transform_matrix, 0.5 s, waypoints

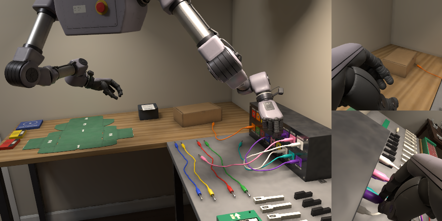R 185 -605 135, 3 -7 -100, -91 -41 0, 0, tips 14 38 124, 21 54 126, 5 51 125, -12 43 56, -28 40 51. L 257 133 253, 10 -66 -75, -97 8 -21, 22, tips 15 -28 124, 22 -65 125, 5 -66 125, -11 -40 66, -27 -38 59. Base. Camera -987 -615 596, 89 36 -29, 36 -93 -6
right matrix: 0.407 -0.913 0.027 0.185 -0.910 -0.408 -0.070 -0.605 0.075 0.003 -0.997 0.135; gripper: 0.000; thumb: 0.014 0.038 0.124; index: 0.021 0.054 0.126; middle: 0.005 0.051 0.125; ring: -0.012 0.043 0.056; little: -0.028 0.040 0.051
left matrix: -0.200 -0.974 0.105 0.257 -0.750 0.084 -0.656 0.133 0.630 -0.210 -0.748 0.253; gripper: 0.022; thumb: 0.015 -0.028 0.124; index: 0.022 -0.065 0.125; middle: 0.005 -0.066 0.125; ring: -0.011 -0.040 0.066; little: -0.027 -0.038 0.059
base: 0.000 0.000 0.000

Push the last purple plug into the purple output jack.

right matrix: 0.409 -0.912 0.034 0.185 -0.909 -0.410 -0.078 -0.604 0.085 0.001 -0.996 0.135; gripper: 0.026; thumb: 0.015 0.026 0.124; index: 0.022 0.066 0.125; middle: 0.005 0.067 0.125; ring: -0.012 0.040 0.065; little: -0.027 0.037 0.059
left matrix: -0.201 -0.974 0.106 0.258 -0.750 0.083 -0.657 0.131 0.631 -0.211 -0.747 0.253; thumb: 0.014 -0.029 0.125; middle: 0.005 -0.067 0.125
